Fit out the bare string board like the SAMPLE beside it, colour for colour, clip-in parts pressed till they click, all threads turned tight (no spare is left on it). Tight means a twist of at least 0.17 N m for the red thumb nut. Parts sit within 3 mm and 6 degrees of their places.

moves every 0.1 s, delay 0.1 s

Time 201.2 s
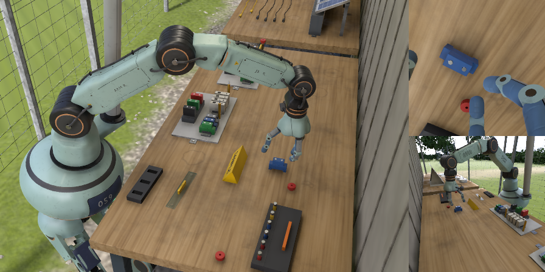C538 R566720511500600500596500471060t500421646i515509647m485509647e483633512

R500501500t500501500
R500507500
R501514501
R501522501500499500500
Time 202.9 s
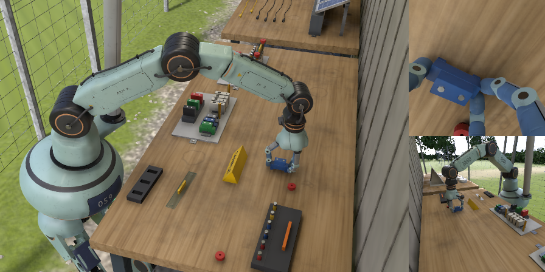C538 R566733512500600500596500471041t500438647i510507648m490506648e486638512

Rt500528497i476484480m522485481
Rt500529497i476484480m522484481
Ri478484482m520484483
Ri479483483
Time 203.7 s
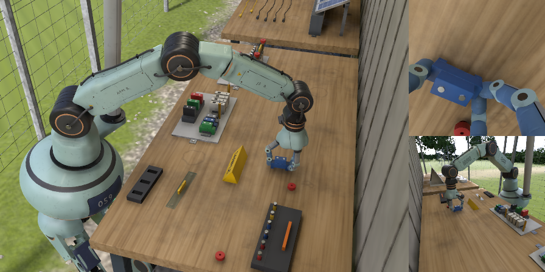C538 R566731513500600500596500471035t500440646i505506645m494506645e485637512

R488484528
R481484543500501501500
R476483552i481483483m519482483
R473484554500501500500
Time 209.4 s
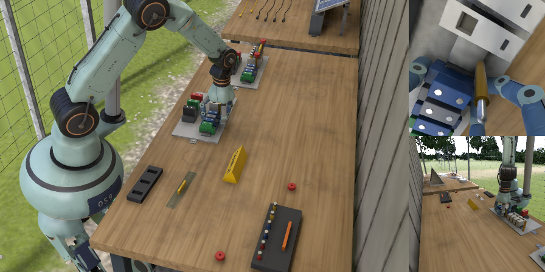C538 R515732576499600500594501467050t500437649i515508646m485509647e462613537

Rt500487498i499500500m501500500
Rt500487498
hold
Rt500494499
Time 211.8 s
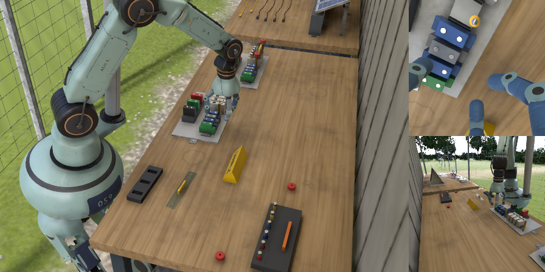C538 R520718559499600500594501467052t500444647i520512646m480511647e456607525

R519498440t500512500
R519499439499500499500t500512500
R518500440t500512500
R518500439t500513500
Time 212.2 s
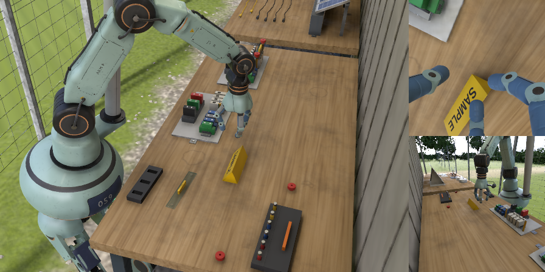C538 R528717532499600501594501467041t500460647i520512646m480511647e457607516

R519500440t500513500
R519501441t500503499i496498499m504498499
R519502440t500512495i483490492m517491492
R518502440t500506498i495497498m506497498
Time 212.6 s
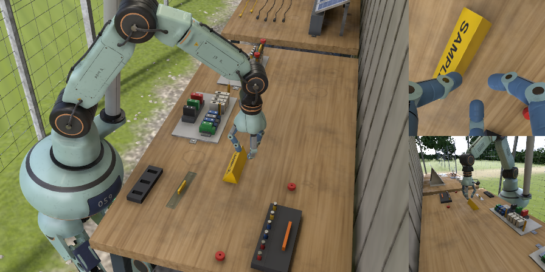C538 R537718503499600501594501467025t500474646i515509645m485509645e462611507

R518502440t500517494i485491491m515491491
R519502441t500497502i506503503m494503503
R519502441t500496503i510506504m489506504
R518503440i512508506m487508506
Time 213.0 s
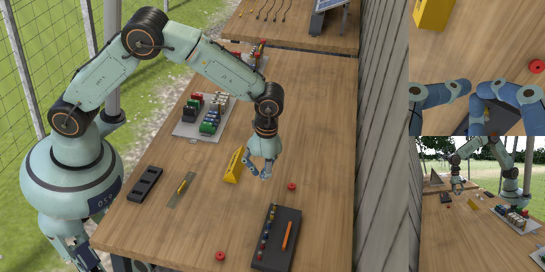C538 R543718480499600501594501467011t500482644i510505642m491505642e468620497

R518503440499501499500
R518504441i503502501
R517505446
R515505454499500500500
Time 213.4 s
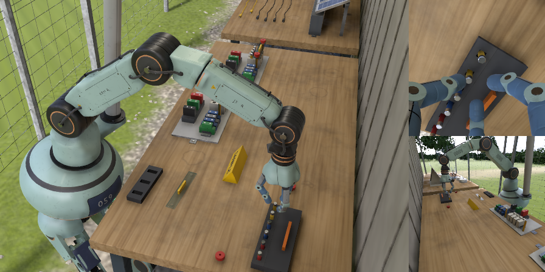C538 R550720453500600501594500466029t500477646i519511646m480511647e475633485

R511505468
R506505481
R503503492
hold
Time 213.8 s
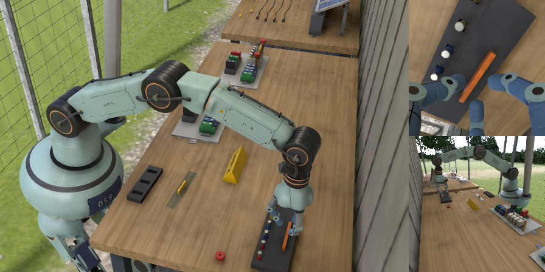C538 R554722441500600500594501466030t500477647i520512646m480511647e479643480

R500500500
hold
R500501500
R500508500
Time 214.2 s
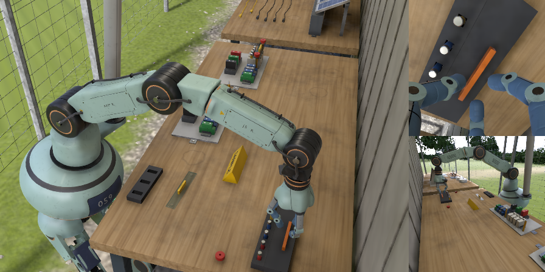C538 R554722441500600500594500466030t500477647i520512646m480511647e479642480

R501516500
R501518500
R500516500
R500509500
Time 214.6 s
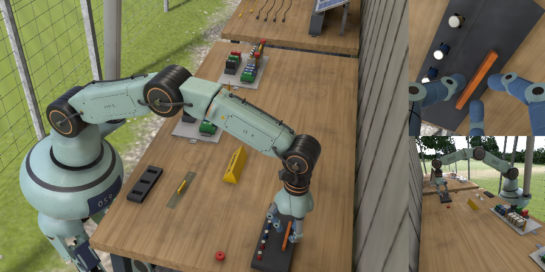C538 R555728441500600500594500466030t500477647i520512646m480511647e480645479

hold
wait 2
Rt500506502i496497501m505497501
hold
Rt500506501i495497501m505497500
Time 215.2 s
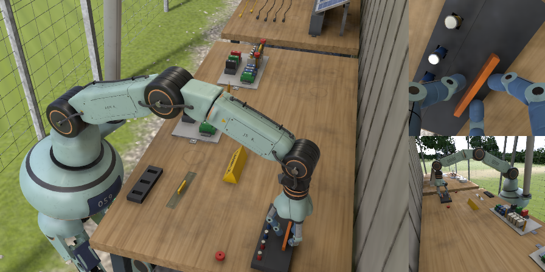C538 R555730441500600500594500466023t500481648i517510647m483510648e480645479

Rt500509498i494497499m505497499
Rm504498499
hold
Rt500507498i497497499m504497499
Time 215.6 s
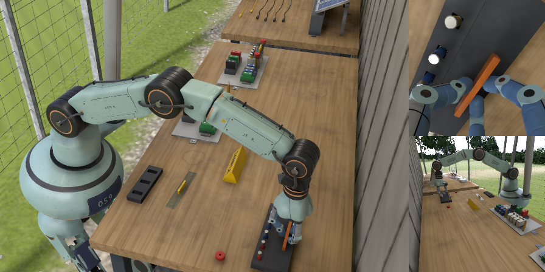C538 R555730441500600500594500466014t500487647i513509647m487508647e480645479

Rt500509497i496495498m505496498
Rt500511496i495493497m506494497
Rt500512495i494492497m506493496
Rt500513494i494491496m506492495
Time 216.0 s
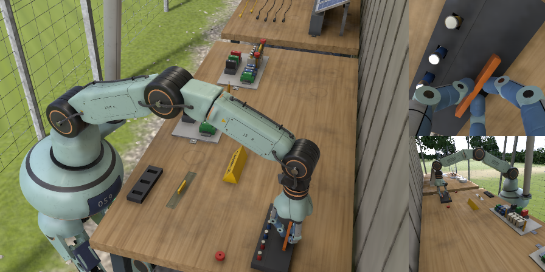C538 R554730441500600500594500466011t500489648i512508647m488508647e480645479

Rt500514493i494490496m505491495
hold
R500498500
R500497500
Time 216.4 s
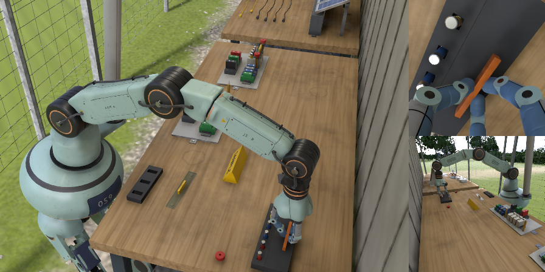C538 R554730441500600500594500466010t500489648i512508647m489508646e480645479

R500495500
R500493500
R500492500
R500492500
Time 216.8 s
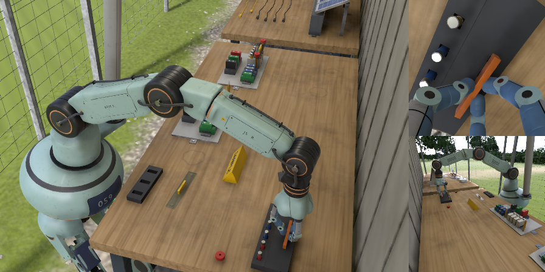C538 R554727441500600500594500466010t500489648i512508647m489508646e479644480

R500493500
R500494500
R500496500
hold
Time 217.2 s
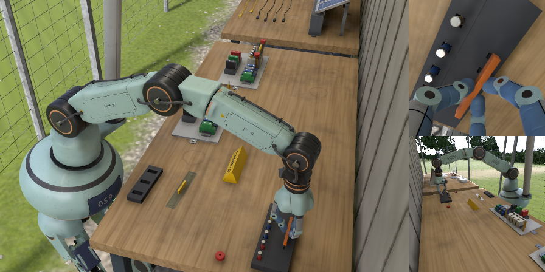C538 R555724441500600500594500466010t500489648i512508647m489508646e479643480

hold
hold
R499495506
R499490515
R498488532
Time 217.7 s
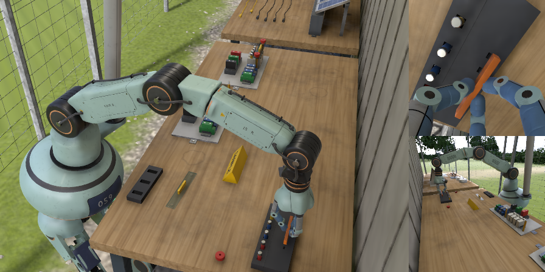C538 R554722444500600500594500466010t500489648i512508647m489508646e478640481

R496490547
R495491556
R495492559
R494492560501499501500
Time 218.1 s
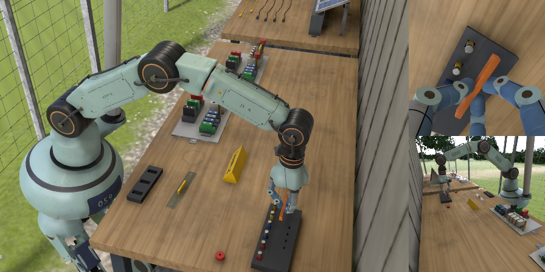C538 R553719463500600499594500466010t500489648i512508647m489508646e474628493

R493493560
R493493560
R492492559501499500500
R491493559
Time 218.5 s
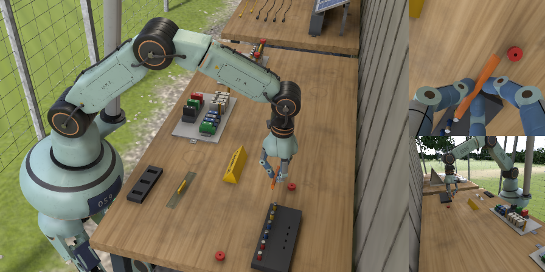C538 R551715490499600500594501467010t500489648i512508647m489508646e470620504

R491493559
R490493559502499501500
R488493559
R487493559
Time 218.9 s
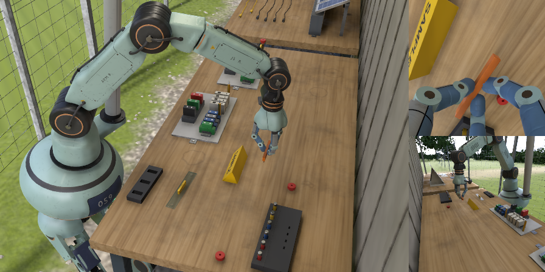C538 R547712516499600501595501469010t500489648i512508647m489508646e467615513

R487492558
R485492558501499501500
R484493557
R482493558
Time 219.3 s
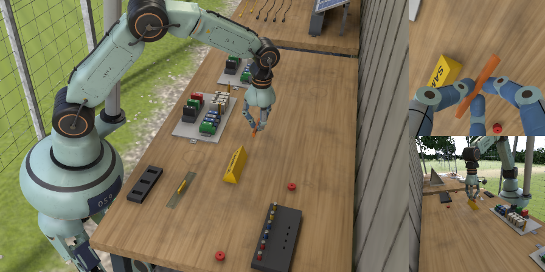C538 R541709541498600501595502469010t500489648i512508647m489508646e464612523

R481493558502500501500
R479493556
R478493555501499500500
R478493555501499500500
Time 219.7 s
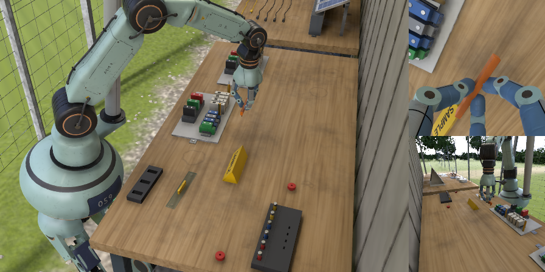C538 R533706567498600502595503470010t500489648i512508647m489508646e461611532

R478494556
R478499555
R479507552
R485522538
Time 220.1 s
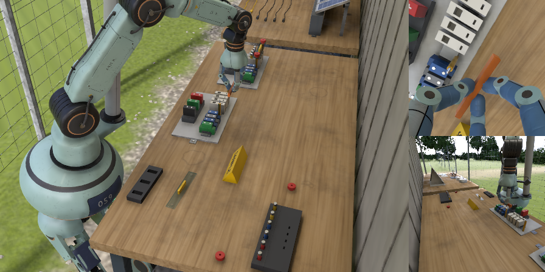C538 R523705591498600502595503470010t500489648i512508647m489508646e459612542

R491534523
R496531509
R499519502
R500509500
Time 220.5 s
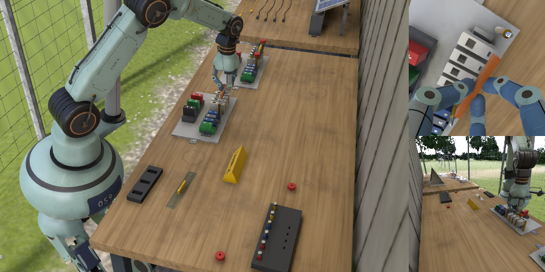C538 R520717600498600502595503470010t500489648i512508647m489508646e462616547

hold
hold
R500500499
hold
